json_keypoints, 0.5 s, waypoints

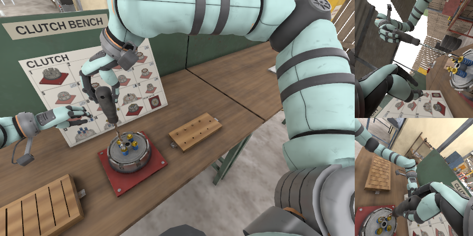R 439 -42 323, -3 2 -100, 57 82 0, 25, tips 12 20 104, 20 58 105, 5 57 105. L 539 31 196, 32 -65 -69, 10 75 -65, 5, tips 13 -27 105, 13 -52 106, 6 -37 62. Base. Head -29 41. Camera 118 -41 551, 60 -37 -71, -48 -87 5
{"right": {"points": [441.9, -44.3, 443.2, 425.7, -60.8, 323.3, 451.4, -24.0, 323.2], "thumb": [12.5, 19.9, 104.4], "index": [20.1, 57.6, 105.2], "middle": [4.8, 57.2, 105.4]}, "left": {"points": [500.8, 108.2, 278.8, 540.3, 39.9, 187.5, 537.9, 21.5, 203.6], "thumb": [12.8, -27.1, 104.5], "index": [12.8, -51.9, 105.7], "middle": [5.6, -36.5, 62.1]}, "base": [0.0, 0.0, 0.000], "head": [-0.509, 0.708]}

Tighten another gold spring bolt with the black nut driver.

{"right": {"points": [441.5, -44.4, 438.0, 428.0, -53.7, 318.2, 448.4, -31.3, 318.0], "thumb": [16.2, 52.5, 90.4], "index": [17.7, 39.7, 99.3], "middle": [4.5, 41.0, 98.9]}, "left": {"points": [500.7, 108.8, 278.9, 540.3, 41.1, 187.1, 537.7, 21.6, 204.0], "thumb": [12.8, -27.5, 104.6], "index": [12.5, -52.4, 105.6], "middle": [5.5, -36.5, 61.9]}, "base": [0.1, 0.3, 0.000]}
